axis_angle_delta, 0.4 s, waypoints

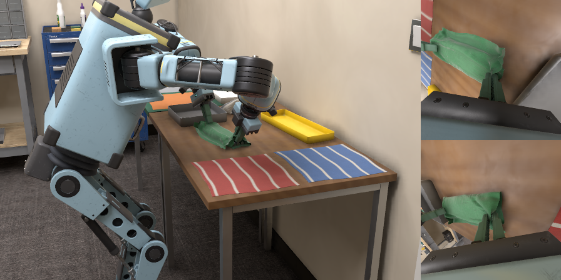R 416 -108 819, -13 52 -85, 18 -83 -53, 9. L 377 107 818, 11 -49 -86, -19 84 -51, 3. Base. Camera -146 -1612 1381, 28 90 -34, 95 -30 -1

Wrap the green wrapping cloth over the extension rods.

right position: -0.1 0.3 0.0; rotation: -0.94 -0.15 0.30 0.3; gripper: 2.6
left rotation: 1.00 -0.04 0.02 0.3; gripper: 0.5
